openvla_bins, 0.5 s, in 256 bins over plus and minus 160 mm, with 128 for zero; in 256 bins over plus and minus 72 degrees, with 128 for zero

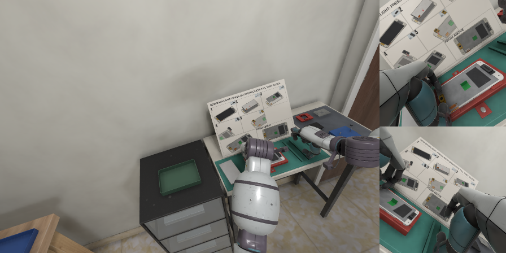R 503 85 795, 10 42 90, -37 -82 43, 27, tips 25 25 134, 25 91 135, 9 54 93. L 297 177 836, 24 76 61, 15 59 -79, 18, tips 24 -31 133, 26 -85 134, 8 -54 93. Camera 729, -21 -76 -61

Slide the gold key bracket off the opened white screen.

128 128 128 128 128 128 58 128 128 128 128 128 128 128 128 128 128 128 128 128 128 128 29 128 127 128 128 133 128 128 128 128
